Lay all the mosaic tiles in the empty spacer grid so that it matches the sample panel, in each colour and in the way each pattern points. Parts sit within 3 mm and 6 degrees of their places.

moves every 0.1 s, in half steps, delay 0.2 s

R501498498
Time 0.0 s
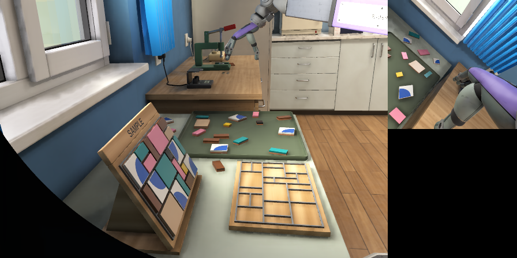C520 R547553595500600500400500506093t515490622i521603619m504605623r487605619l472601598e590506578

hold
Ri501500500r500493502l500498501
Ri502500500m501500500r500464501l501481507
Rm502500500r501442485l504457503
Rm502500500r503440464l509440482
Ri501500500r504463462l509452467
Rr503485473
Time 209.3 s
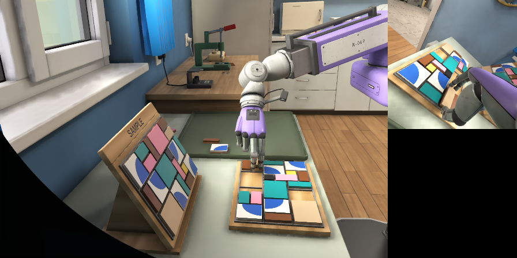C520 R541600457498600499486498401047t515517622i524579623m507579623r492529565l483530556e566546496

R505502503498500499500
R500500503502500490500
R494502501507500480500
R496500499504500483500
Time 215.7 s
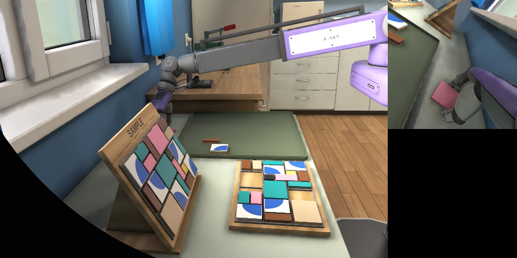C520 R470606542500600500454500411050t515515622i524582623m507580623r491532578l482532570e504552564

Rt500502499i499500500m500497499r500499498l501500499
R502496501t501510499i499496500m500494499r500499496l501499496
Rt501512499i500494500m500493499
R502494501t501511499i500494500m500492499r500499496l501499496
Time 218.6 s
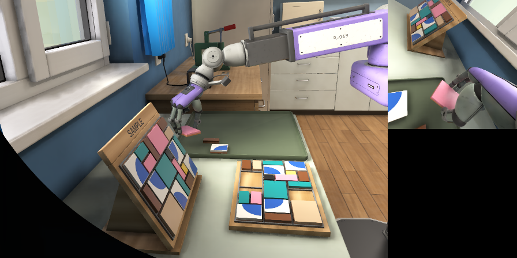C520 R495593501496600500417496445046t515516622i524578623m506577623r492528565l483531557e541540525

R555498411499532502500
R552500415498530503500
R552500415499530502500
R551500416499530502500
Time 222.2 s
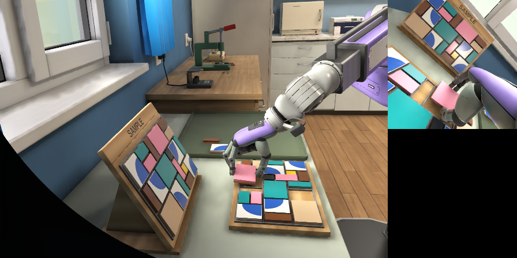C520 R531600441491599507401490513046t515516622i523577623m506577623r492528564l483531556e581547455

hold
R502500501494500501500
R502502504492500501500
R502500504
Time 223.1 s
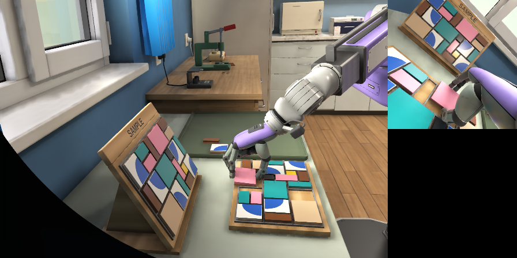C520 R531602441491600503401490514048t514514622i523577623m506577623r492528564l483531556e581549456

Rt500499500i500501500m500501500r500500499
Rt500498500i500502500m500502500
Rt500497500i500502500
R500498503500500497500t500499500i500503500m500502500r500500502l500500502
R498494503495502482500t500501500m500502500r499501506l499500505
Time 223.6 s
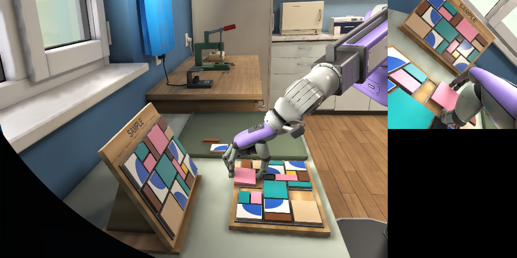C520 R531602441491600503401490514051t514513622i523579623m506579623r492528565l483531556e581549456

R498488503490504469500r499501506
R504490501492502473500t501501500r500500505l499501509
R513494499r500500505l500501506
R518498498r500501503
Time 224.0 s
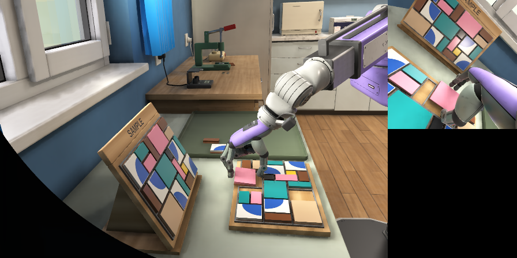C520 R531601441505600499401505516054t514513622i523582623m507582623r492529571l482531561e577545457

R518498498r500501502l500501502
R516498499r500501502l500501502
R512498501l500501502
Rr499501502
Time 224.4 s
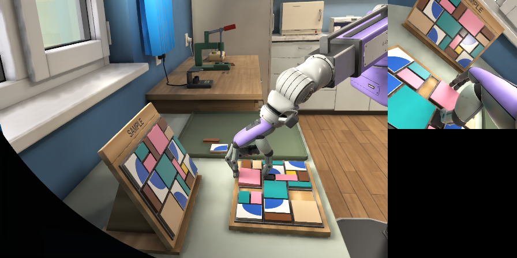C520 R535601440507600499401507515054t515513622i523582623m507582623r492530575l482532567e577544457

Rl500500501
R502498501l500500501
Rr500501501l500500501
R502496501l500500501
R500484500
R499472504l500500502
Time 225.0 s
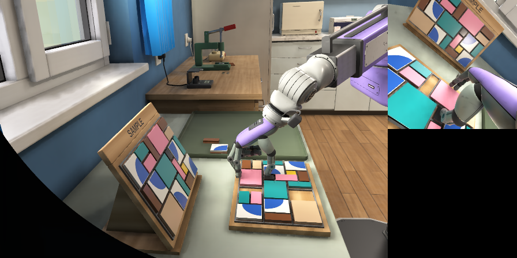C520 R536600440507600499401507515054t515513622i523582623m507582623r491531578l482533569e579544457

R493462524
R486460551500502503500t500498500i500502500m500502500
R477470582t500497500i500503500m500504500
R470480603500500503500
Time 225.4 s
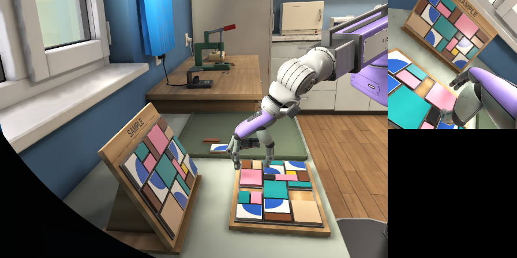C520 R535595443507600499401507515054t515513622i523582623m507582623r491532578l482532570e578540459

R465490617500500503500
R464496626501502506500
R462502625
R464504621502502504500
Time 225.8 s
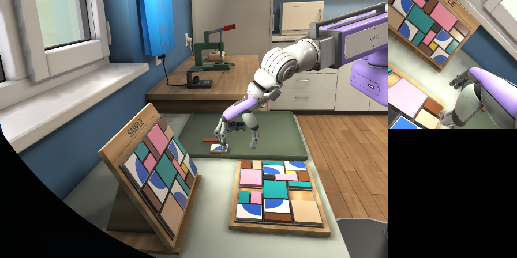C520 R529591461506600499401506516060t515510622i523585623m507586623r491532578l481532570e575536475

R464508621502500504500
R465512617501500506500
R467516611501502506500
R472518595
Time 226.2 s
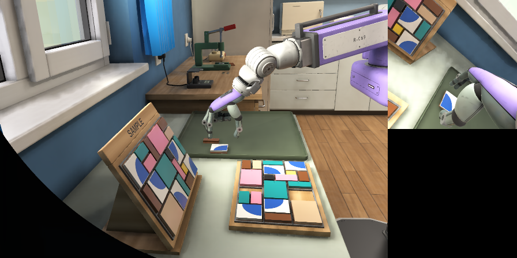C520 R520593490503600499401503516060t515510622i523585623m507586623r491532578l481532570e570537496

R478518577
R483518559502500504500
R489518536
R496514517
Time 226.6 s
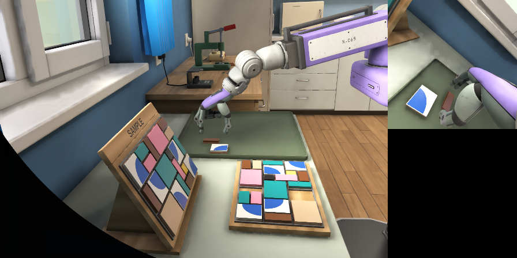C520 R514596506501600499401501517060t515510622i523585623m507586623r491532578l481532570e566541511

R500506507
hold
hold
hold
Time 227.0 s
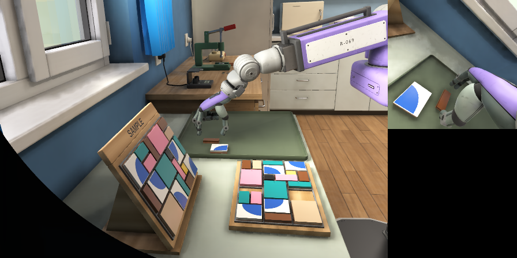C520 R513599511500600500401500517060t515510622i523585623m507586623r491532578l481532570e565544515

hold
R500516500
R500530500
R502530501
R502518501
R500510503
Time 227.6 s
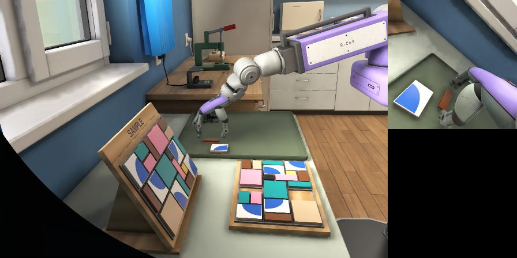C520 R513603511500600500401500517060t515510622i523585623m507586623r491532578l481532570e565546515

hold
hold
R502500501t500502500i500499500m500498500
Rt500506500i500496500m500495500
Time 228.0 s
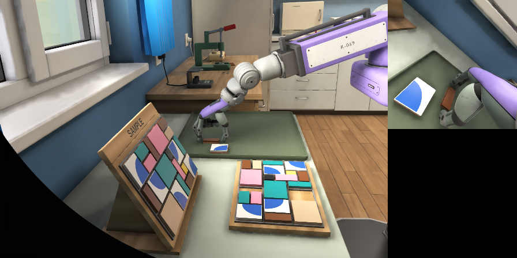C520 R513605511500600500401500517061t515510622i523585623m507586623r491532578l481532570e565549515

Rt500509500i500492500m500492500
Rt500510500i500491500m500495500
Ri500497500m500495500
Rt500498500i500501500m500499500
Rt500503499i500499500m500497499r500499498l501500499
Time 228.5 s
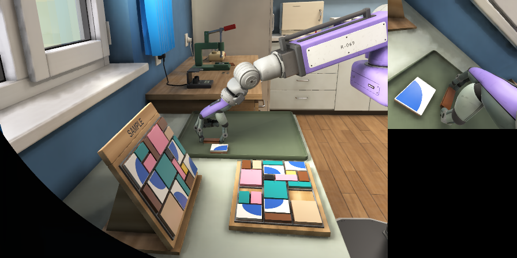C520 R513605511500600500401500517050t515514622i523579623m507580623r491532578l481532570e565549515

Rt500507499i500495500m500495499r500499496l502499496
Rt500510499
Rt501511498i500493499m500493499r500499496l502499496
R500498503t501513498i499493499m499492499r500499496l501499496
Rt501513498r500499496l501499496
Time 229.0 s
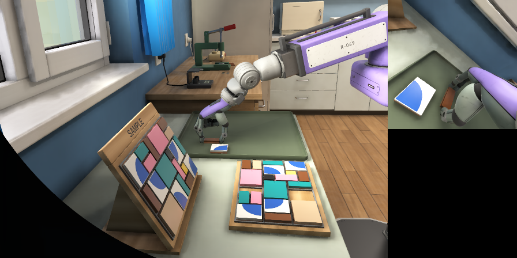C520 R513605511500600500401500517047t515515622i524577623m507578623r491531576l483531567e565549515

R502496501r500499496l501499496
R502492501r500499496l501500496
R502488501t500514498r500499496
R500482503r500499496l500500498
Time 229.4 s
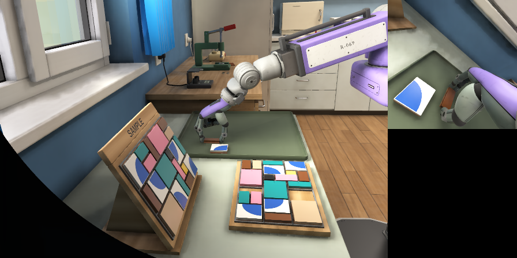C520 R513605511500600500401500517046t515515622i523576623m506576623r492530572l483530562e565548515

R500476500r500500496l500500498
R500470500r500500496
R502470501
R500480503r500500496l500501500
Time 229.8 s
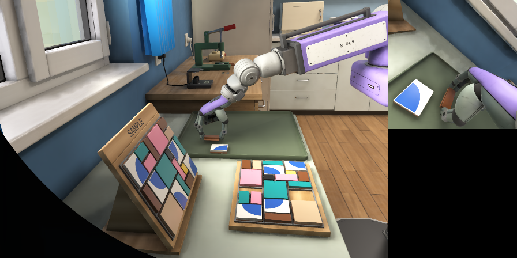C520 R513602511500600500401500517046t515515622i523576623m506576623r492529568l483530559e565546515

hold
hold
R502498501
R503496500
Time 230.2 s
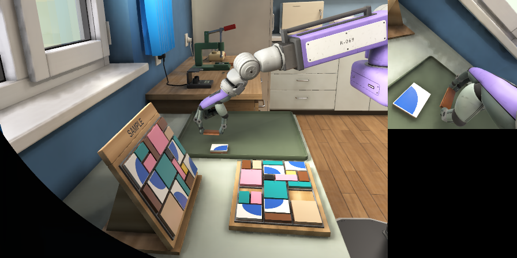C520 R513598511500600500401500517046t515515622i523576623m506576623r492529564l483531556e565543515

R503490492
R505484482
R509482462
R512482445502500501500
R514484424
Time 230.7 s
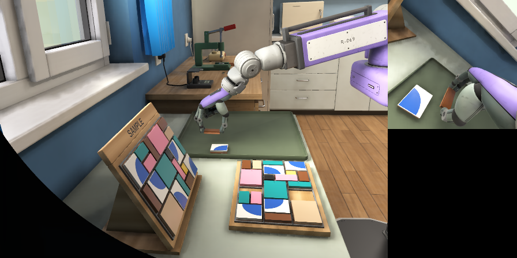C520 R513596508499600500401500517046t515515622i523576623m506576623r492529564l483531556e566541513

R517486409500500503500
R520490402499500504500
R522492396501498506500
R521494390
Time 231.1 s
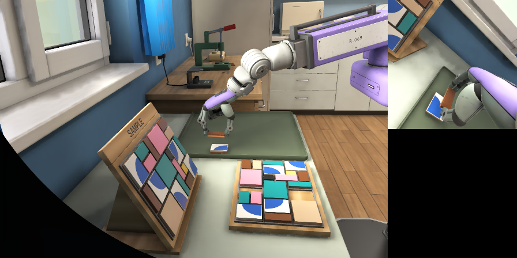C520 R516593491498600501402498517046t515515622i523576623m506576623r492529564l483531556e568539501

R521496386500500503500
R522498384500500503500
R524502382500498503500
R523504380500498503500
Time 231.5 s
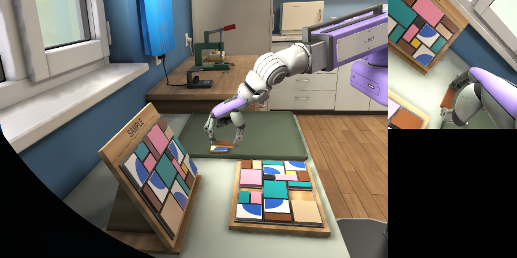C520 R521592468495600503402494517046t515515622i523576623m506576623r492529564l483531556e572539482

R523508380500498503500
R523510387500498503500
R520514402500498503500
R515516423500500503500
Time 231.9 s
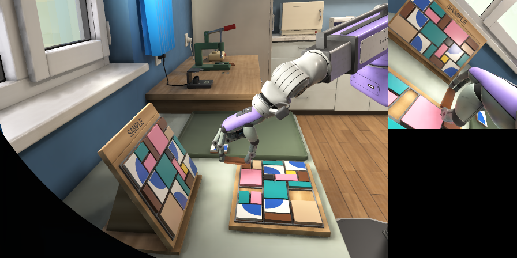C520 R525593446493600504402492516046t515515622i523576623m506576623r492529564l483531556e576541460

R510518444
R506516467
R505512486
hold
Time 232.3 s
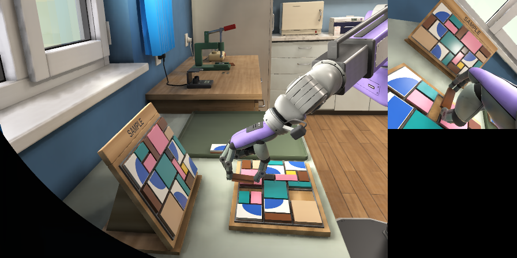C520 R529597428491599505402490516046t515515622i523576623m506576623r492529564l483531556e578545444

R502500501
hold
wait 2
R500504500510500500500
R500510497521500498500
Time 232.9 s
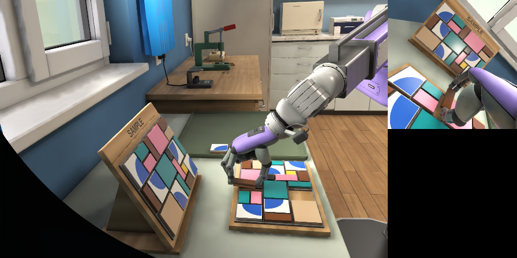C520 R529599427491599505402490516046t515515622i523576623m506576623r492529564l483531556e578546442

R500512497517500497500
R500508500
R502504501
R501500498499500502500
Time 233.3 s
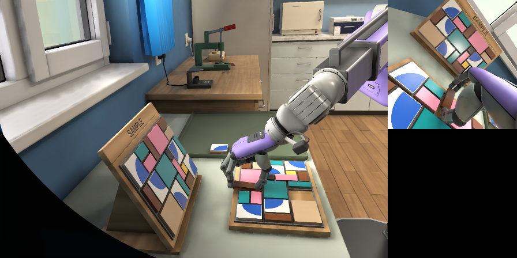C520 R529601427492599514402490515046t515515622i523576623m506576623r492529564l483531556e577548438

R502500501488500504500
R501500506478500504500
R501500508482500502500
Rt500510499i500495500m501495499r500500499
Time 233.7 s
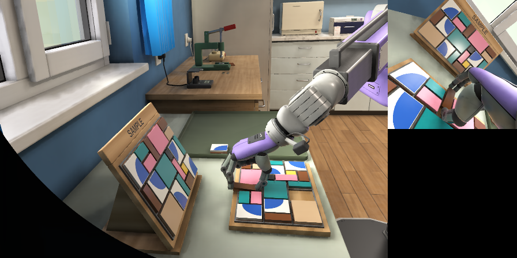C520 R529602426491599509402490515046t515515622i523576623m506577623r492529564l483531556e578549439

Rt500503500i500498500m500498500l501500500
Rt500499500i500501500m499500500r499500500l500500499
Rm499501500r499500500l499500500
Rt500499500i500501500r500500499l500500501
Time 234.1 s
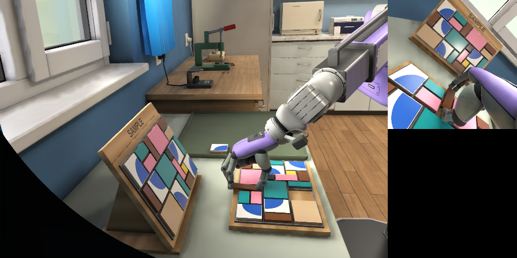C520 R529602427491599503402490516048t514514622i523577623m506577623r492529564l483531556e578549443

Ri500501500m500501500r501500500
Rt500497500i500503500m500503500
Rt500497500
Rt500497500
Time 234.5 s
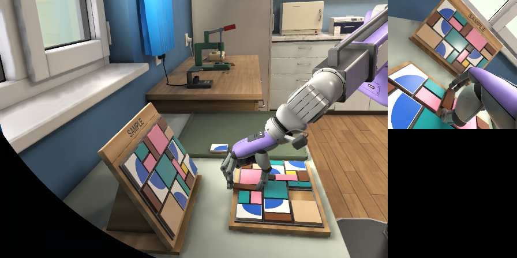C520 R529602427491600503402490516050t514513622i523579623m505579623r492529564l482531556e578549443

Rt500497500
R500498503500500497500
R498494503495500482500
R498488503490500469500
R506488502491498474500t501500500i500501500m500501500r499500503l500500502
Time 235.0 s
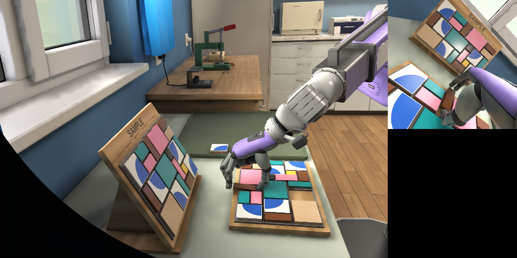C520 R529602427491600503402491516055t515511622i523581623m505581623r493529564l483531557e578549443

R514494500t500503500m501501500r499499505l500500505
R518496498t500503500r499501509l500500508
R518498498l500499507
R516498499t500501500l500501507
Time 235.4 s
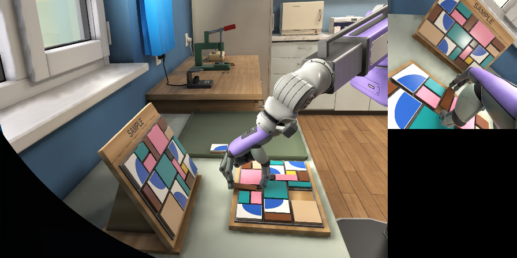C520 R531601427507600499401507515056t515510622i523581623m506582623r492528567l482531559e573544445

R512498501t500501500r500501503l500502506
Rr500501503l500502504
Rr500501502
Rr500501501l500500502
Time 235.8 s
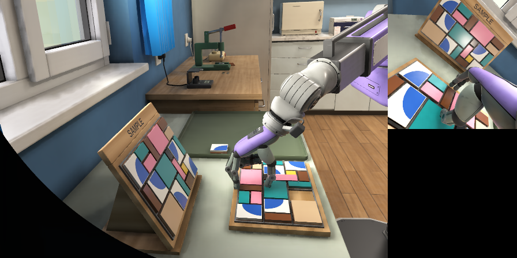C520 R534600426507600499401507515054t515512622i523582623m506582623r491530575l482531567e576544444

hold
R502496501l500500501
R502486501
R499474504
R497464522
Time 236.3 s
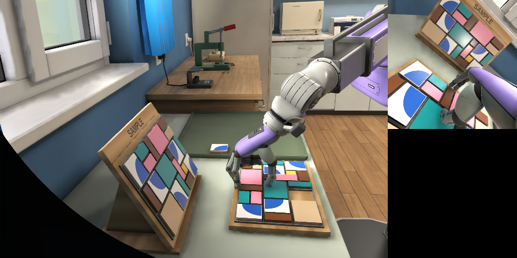C520 R534600426507600499401507515054t515513622i523582623m506582623r491531578l482532570e576544444

R491460545t500499500i500502500m500502500
R486468573500500503500t500497500i500504500m500504500
R481478597
R478490612500500503500
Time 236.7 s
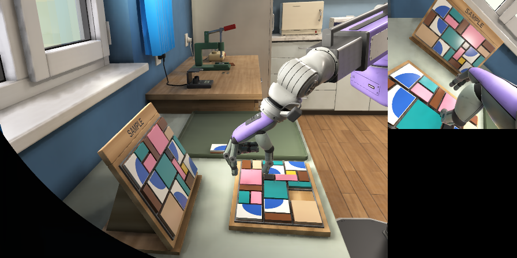C520 R532593432507600499401507515055t515512622i523583623m506583623r491531578l482532570e575538448

R476496618502500504500
R476500618502500504500
R477504620502498504500
R475510619501498506500
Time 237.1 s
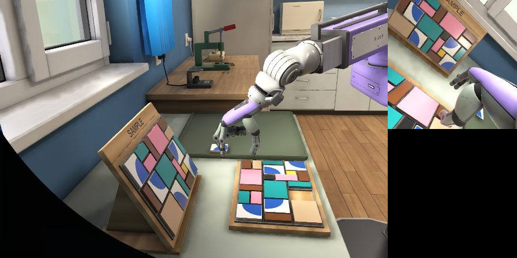C520 R527591455504600499401504515060t515510622i523585623m506586623r491531578l482532570e574537467

R476512618
R479514607
R482518592502500504500
R486520573
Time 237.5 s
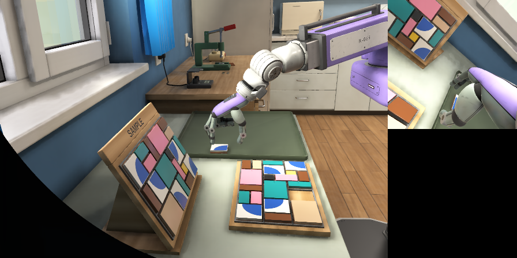C520 R522593479502600499401502514060t515510622i523585623m506586623r491531578l482532570e572538488

R489520554
R494516533
R497512518
hold
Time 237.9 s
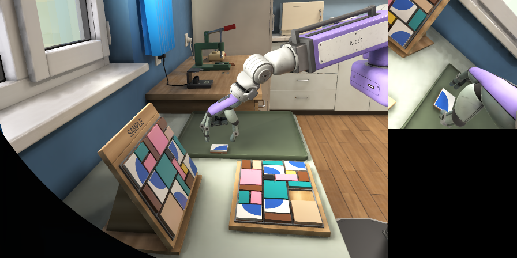C520 R519597492501600500401501514060t515510622i523585623m506586623r491531578l482532570e570542501

R500502503
hold
hold
hold
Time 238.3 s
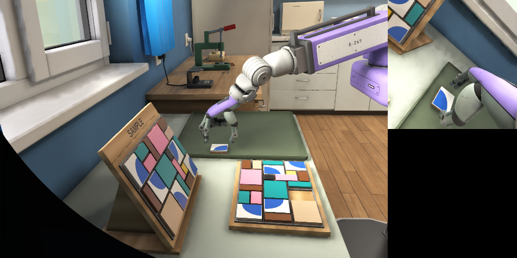C520 R518599494500600500401500514060t515510622i523585623m506586623r491531578l482532570e569544502

R502514501
R502530501
R502530501
R502518501
R502508501
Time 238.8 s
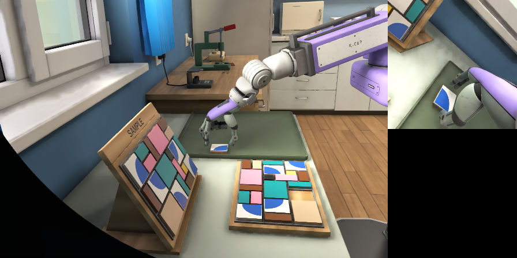C520 R518601494500600500401500514060t515510622i523585623m506586623r491531578l482532570e569546502

hold
hold
Rt500504500i500496500m500496500
Rt500508500i500493500m500493500
Rt500510500i500490500m500490500
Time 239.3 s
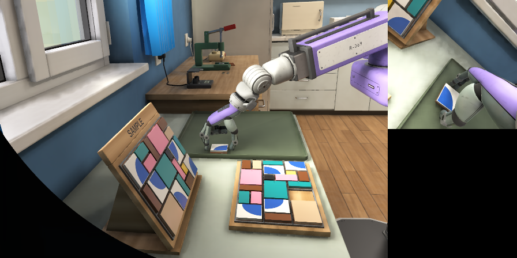C520 R518605494500600500401500514060t515510622i523585623m506586623r491531578l482532570e569548502

Ri500495500m500494500
R500498503t500498500i501500500m500499500
R500496503t501501499i500499500m500498499r500500499l501500500
R502494501t501507499i500496500m500495499r500499496l501500497
R502492501t501511498i499494499m500494498l502499496
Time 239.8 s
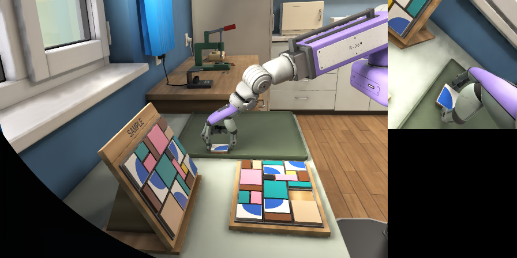C520 R518605494500600500401500514048t515516623i524579623m506579624r491531578l482532570e569548502

R502486501i499495500r500499496
R500478503t500512498i499493500m500492499r500499496l502500496
R500472503r500499496l501500496
R500468503r500499496l501499496
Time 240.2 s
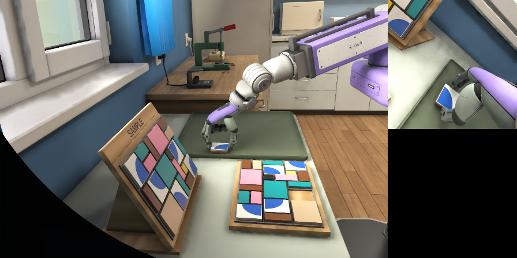C520 R518604494500600500401500514047t515516622i523578623m506577623r492530575l483531566e569547502

R502474501i500493499r500499496l501499496
R502486501t501513498r500499496l501500496
Ri500494499r500499496
Rt501512498r500499496
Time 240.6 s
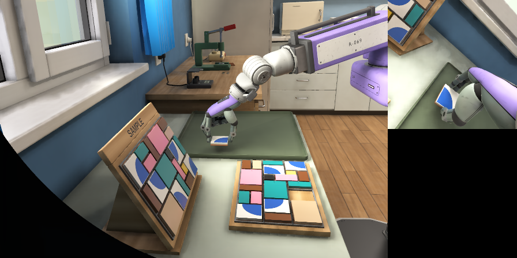C520 R518598494500600500401500514046t515515622i523577623m507577623r492529570l484530561e570543502

Rr500500496l500500498
R504494498
R507486490
R516482474
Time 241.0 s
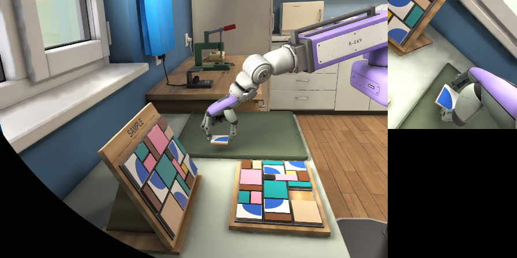C520 R518598494500600500401500514046t515515622i524577623m507577623r492528566l484531557e570542502

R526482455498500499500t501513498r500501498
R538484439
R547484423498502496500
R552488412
